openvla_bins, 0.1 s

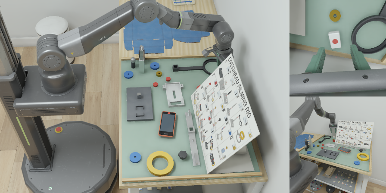R 374 -136 1691, 16 60 78, -38 -69 61, 50. Base. Camera 1285, -1 -66 -75

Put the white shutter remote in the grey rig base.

133 131 133 128 127 126 115 128 128 128
